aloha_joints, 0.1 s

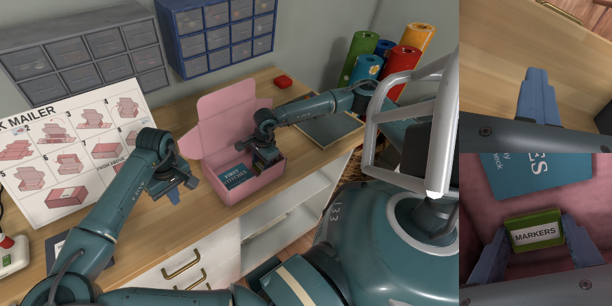R joints 92 22 -99 93 -89 81 -21, 463 -54 17, 0 1 -100, 100 2 0, 54. L joints 112 59 -101 109 -77 94 -119, 422 273 141, -1 1 -100, -20 98 1, 0. Torso joints 427. Base. Camera 29 325 706, 59 -34 -73, -54 -84 -4
[1.952, 1.035, -1.767, 1.906, -1.343, 1.647, -2.078, 0.00, 1.600, 0.392, -1.729, 1.621, -1.546, 1.409, -0.369, 0.49, 0.427, 0.000, 0.000, 0.000]

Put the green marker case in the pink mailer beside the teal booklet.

[1.952, 1.035, -1.766, 1.906, -1.342, 1.647, -2.078, 0.00, 1.600, 0.387, -1.729, 1.612, -1.539, 1.417, -0.373, 0.59, 0.427, 0.000, 0.000, 0.000]
